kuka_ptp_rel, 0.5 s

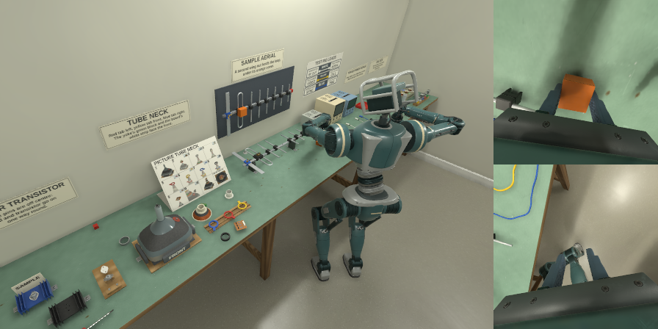R joints 94 80 -88 127 -86 94 -111, 341 -323 185, 0 0 -100, -37 -93 0, 40. L joints 72 9 -83 54 -107 83 1, 569 55 22, 1 -1 -100, 70 71 0, 49. Torso joints 349. Base. Camera -1095 842 1113, 79 -10 -60, -12 -99 1

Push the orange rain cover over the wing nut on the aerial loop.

L: PTP_REL {A1 3.89, A2 5.17, A3 1.68, A4 8.97, A5 2.25, A6 5.40, A7 2.77}
L: GRIP(40.1)
